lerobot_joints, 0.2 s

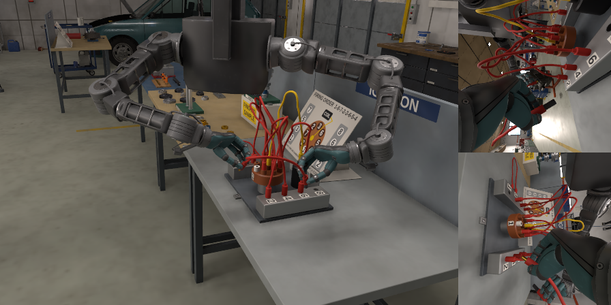R joints 66 22 -84 91 -53 56 49, 410 135 993, 15 73 -66, -95 30 12, 10, tips 16 37 124, 20 62 126, 4 61 126, -12 56 121. L joints 46 83 -70 95 -19 65 20, 460 336 993, 55 -57 -61, 55 80 -25, 9, tips 16 -34 123, 22 -58 125, 5 -58 125, -13 -56 122. Torso joints 406. Base. Camera 1501 315 1500, -90 -18 -39, -20 98 2
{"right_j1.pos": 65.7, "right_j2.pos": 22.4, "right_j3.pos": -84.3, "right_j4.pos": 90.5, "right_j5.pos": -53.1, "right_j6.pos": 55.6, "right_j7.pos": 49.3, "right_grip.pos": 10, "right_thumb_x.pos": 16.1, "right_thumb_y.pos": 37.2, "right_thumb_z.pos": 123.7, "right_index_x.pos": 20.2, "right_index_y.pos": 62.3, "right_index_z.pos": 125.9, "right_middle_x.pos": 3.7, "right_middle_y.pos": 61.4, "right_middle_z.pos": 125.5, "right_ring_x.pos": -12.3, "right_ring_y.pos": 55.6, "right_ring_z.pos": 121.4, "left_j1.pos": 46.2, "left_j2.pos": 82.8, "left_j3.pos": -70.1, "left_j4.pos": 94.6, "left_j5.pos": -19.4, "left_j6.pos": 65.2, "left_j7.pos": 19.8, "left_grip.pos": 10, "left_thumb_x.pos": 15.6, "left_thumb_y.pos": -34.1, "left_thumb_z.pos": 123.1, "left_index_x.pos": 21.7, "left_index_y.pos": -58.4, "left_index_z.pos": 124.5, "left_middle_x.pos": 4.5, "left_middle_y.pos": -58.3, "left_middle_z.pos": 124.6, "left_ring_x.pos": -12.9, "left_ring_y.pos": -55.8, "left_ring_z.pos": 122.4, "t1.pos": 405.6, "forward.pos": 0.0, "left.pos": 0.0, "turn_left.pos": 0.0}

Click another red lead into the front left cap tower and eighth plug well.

{"right_j1.pos": 62.3, "right_j2.pos": 24.0, "right_j3.pos": -80.9, "right_j4.pos": 92.6, "right_j5.pos": -51.9, "right_j6.pos": 56.6, "right_j7.pos": 39.7, "right_grip.pos": 0, "right_thumb_x.pos": 17.3, "right_thumb_y.pos": 58.4, "right_thumb_z.pos": 115.8, "right_index_x.pos": 19.9, "right_index_y.pos": 47.3, "right_index_z.pos": 120.8, "right_middle_x.pos": 4.2, "right_middle_y.pos": 53.8, "right_middle_z.pos": 122.5, "right_ring_x.pos": -12.3, "right_ring_y.pos": 55.4, "right_ring_z.pos": 121.4, "left_j1.pos": 45.1, "left_j2.pos": 82.8, "left_j3.pos": -69.1, "left_j4.pos": 92.3, "left_j5.pos": -16.7, "left_j6.pos": 71.3, "left_j7.pos": 8.7, "left_grip.pos": 0, "left_thumb_x.pos": 17.2, "left_thumb_y.pos": -52.4, "left_thumb_z.pos": 116.1, "left_index_x.pos": 20.8, "left_index_y.pos": -48.0, "left_index_z.pos": 120.4, "left_middle_x.pos": 4.7, "left_middle_y.pos": -53.6, "left_middle_z.pos": 122.5, "left_ring_x.pos": -12.7, "left_ring_y.pos": -55.0, "left_ring_z.pos": 121.8, "t1.pos": 405.6, "forward.pos": 0.0, "left.pos": 0.0, "turn_left.pos": 0.0}
